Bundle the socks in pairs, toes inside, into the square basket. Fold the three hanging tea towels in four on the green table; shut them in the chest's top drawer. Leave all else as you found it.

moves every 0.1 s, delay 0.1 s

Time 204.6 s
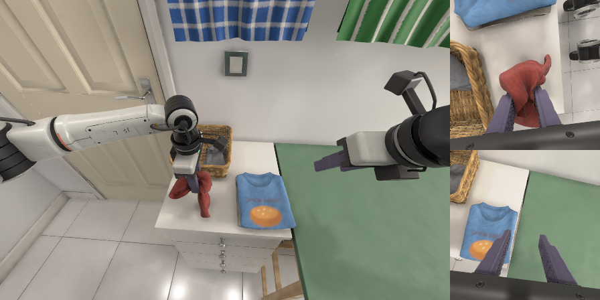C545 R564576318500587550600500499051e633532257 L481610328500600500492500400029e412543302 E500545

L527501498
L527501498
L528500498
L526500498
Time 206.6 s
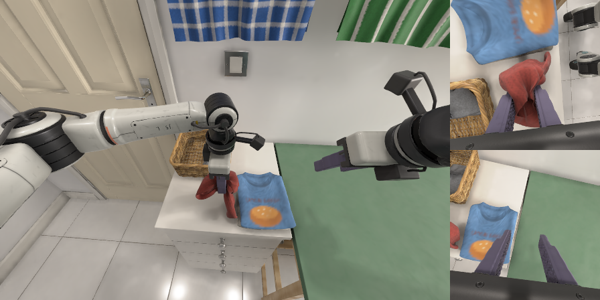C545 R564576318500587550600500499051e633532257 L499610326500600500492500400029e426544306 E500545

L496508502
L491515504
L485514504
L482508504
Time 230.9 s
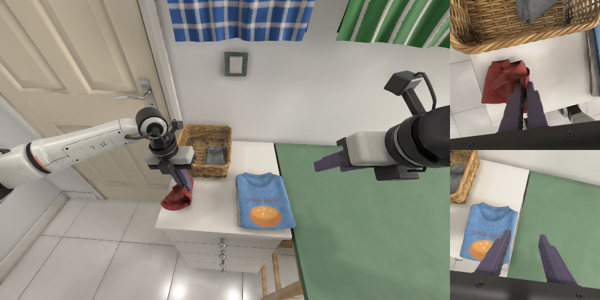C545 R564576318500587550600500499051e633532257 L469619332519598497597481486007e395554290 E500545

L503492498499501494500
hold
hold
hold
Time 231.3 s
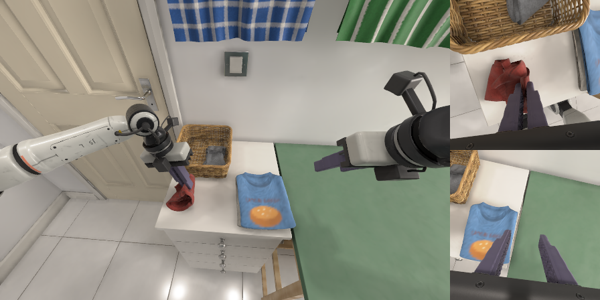C545 R564576318500587550600500499051e633532257 L470617331524597496596476486007e393554289 E500545

L500500500
hold
L502503498500501499500
L504506494500501498500
L505508492500501497500
L505508493499502497500
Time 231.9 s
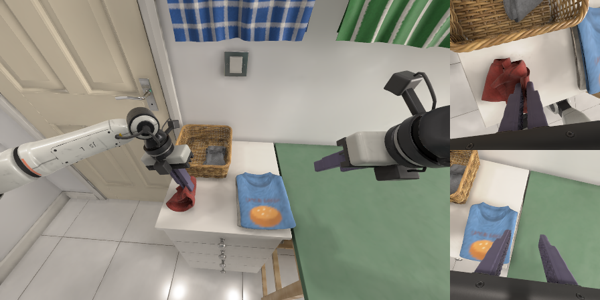C545 R564576318500587550600500499051e633532257 L472620329526596496595473485007e393555288 E500545

L505507493499502497500
L505508493500502497500
L502510496500502496500
L500513499499501495500
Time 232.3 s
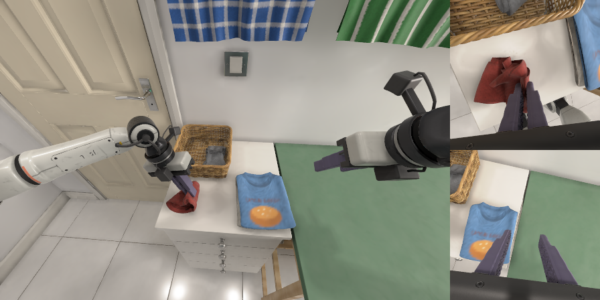C545 R564576318500587550600500499051e633532257 L473623327531595494593468482007e392558286 E500545

L498515501499501495500
L497515502499502495500
L498515502499502494500
L498515501499501495505
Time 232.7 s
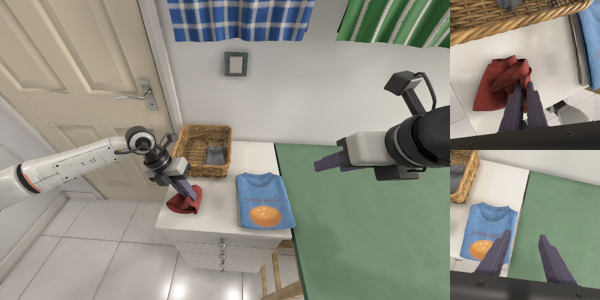C545 R564576318500587550600500499051e633532257 L472630327539592491590461481007e390562283 E500545

L497509501500500499500
L496503501501500503508
L495501501501500505500
L495500501501500505508
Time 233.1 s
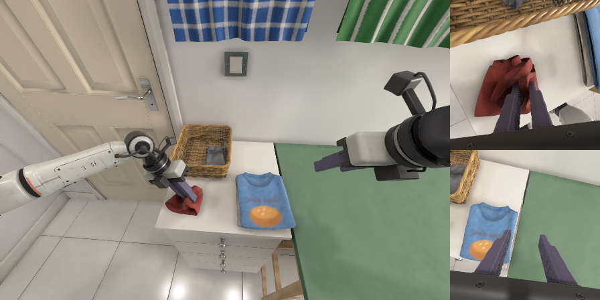C545 R564576318500587550600500499051e633532257 L471632328537593492591463480015e390562283 E500545

L495500501501500505500
L495500501501500506500
L495500501501500508500
L493500501502500510500
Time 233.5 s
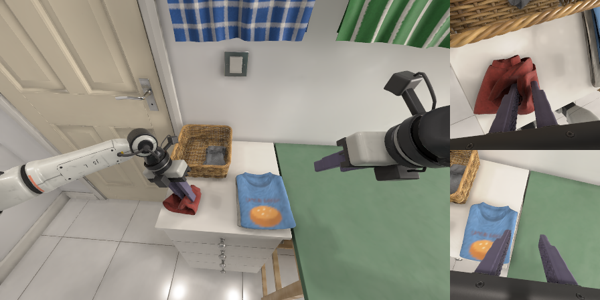C545 R564576318500587550600500499051e633532257 L469632328528596494594472479023e392560285 E500545

L493499502503500511500
L493498502502501511508
L495492501502503509500
L497485500502506506516
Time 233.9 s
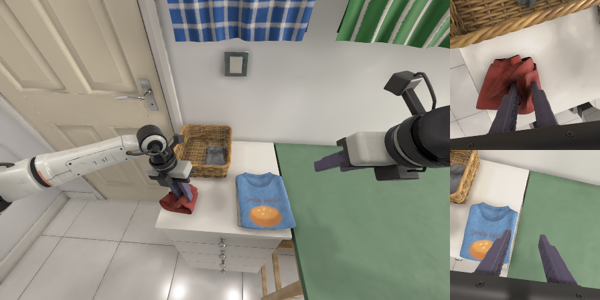C545 R564576318500587550600500499051e633532257 L466630329512599497596487477023e395558289 E500545

L498481500502508505500
L499480500502508505507
L500486500501511504500
L501493500500515502508
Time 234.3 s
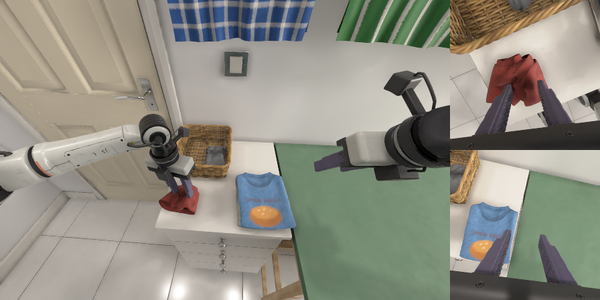C545 R564576318500587550600500499051e633532257 L465623329505600499593495463046e397554292 E500545

L502496500500516501500
L501497499501516501508
L501497499501517500500
L501497500500517500508
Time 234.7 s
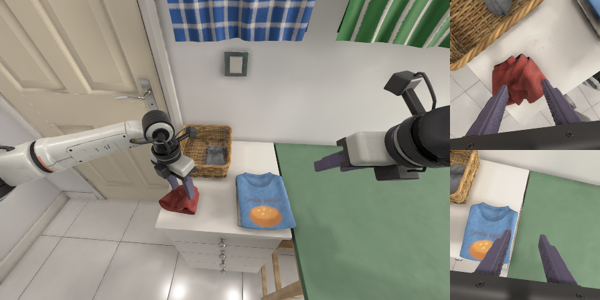C545 R564576318500587550600500499051e633532257 L466621329504600499580496440062e398552293 E500545

L501497500500517501500
L501497500500517501507
L501496499501516500500
L501496500501516500508
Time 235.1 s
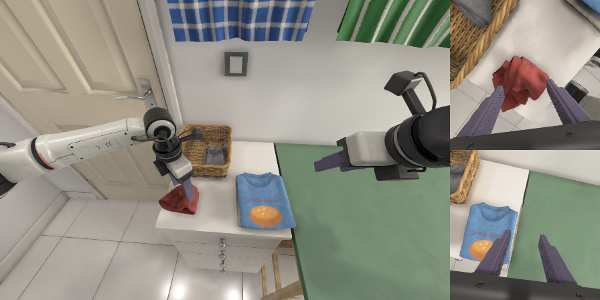C545 R564576318500587550600500499051e633532257 L466619328502600499562497422077e398551294 E500545

L501497500500517500500
L502497500500517500508
L501497500501516501500
L501496499501516501507
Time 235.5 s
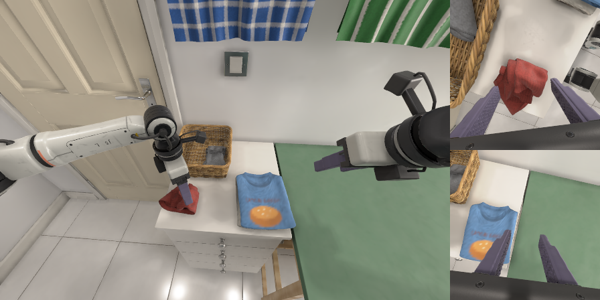C545 R564576318500587550600500499051e633532257 L467618329501600499540499408093e399550294 E500545

L501496499500517500500
L501497500500517500508e501493502
L501497500501516501500
L501497500501516501508
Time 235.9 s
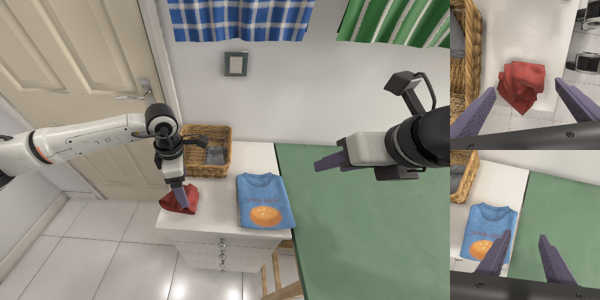C545 R564576318500587550600500499051e633532257 L467617328500600500515500401108e400548295 E500545

L501497500500517500500
L501496500500516500500
L501497500500510501500
L500499500500504500500
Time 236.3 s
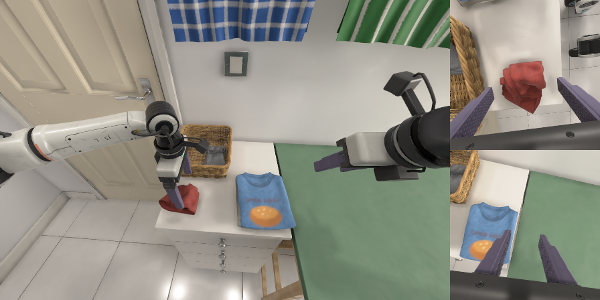C545 R564576318500587550600500499051e633532257 L468615328500600500493500400116e400546296 E500545

L500501500
L500501500500500500500
L500501500500500500503
L498510501
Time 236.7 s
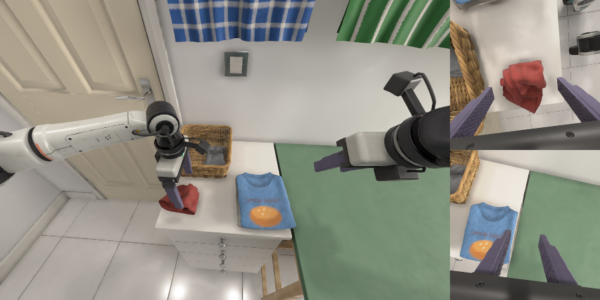C545 R564576318500587550600500499051e633532257 L468615328500600500492500400116e400547296 E500545

L495523503501499500505
L494530504
L494531504501500500500
L496525503
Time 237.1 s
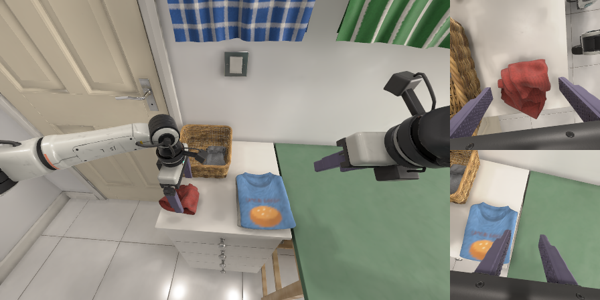C545 R564576318500587550600500499051e633532257 L465627330500600501492501400121e400552294 E500545

L499518501501500500500
L501514500
L500514500
L500514500
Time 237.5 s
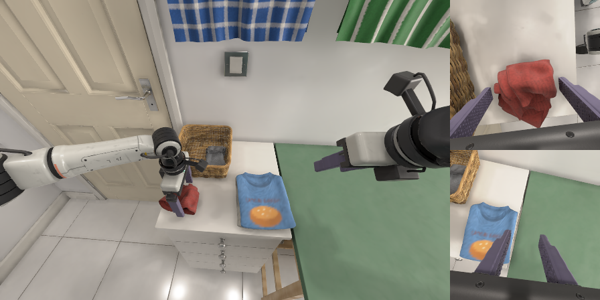C545 R564576318500587550600500499051e633532257 L465635330500600502492502400121e400555294 E500545

L500514500
L500509500
hold
hold
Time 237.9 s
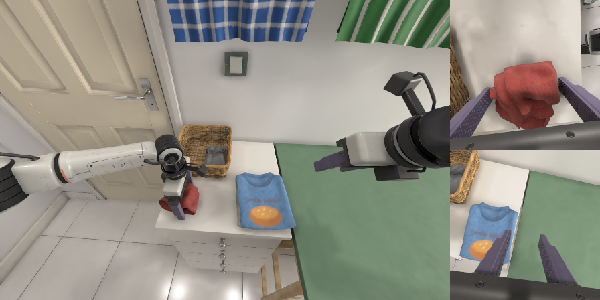C545 R564576318500587550600500499051e633532257 L465639330500600502492502400121e401557293 E500545

L500500500500500500487
hold
hold
hold
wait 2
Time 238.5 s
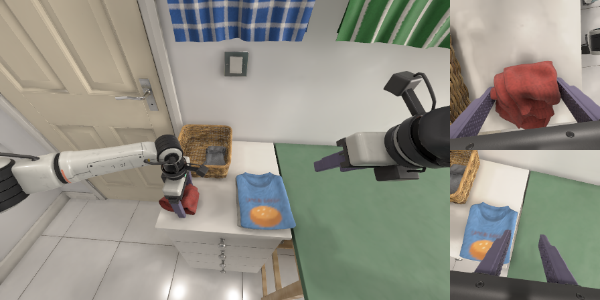C545 R564576318500587550600500499051e633532257 L465639330500600502492502400108e401557293 E500545

L500500500500500500488
hold
hold
hold
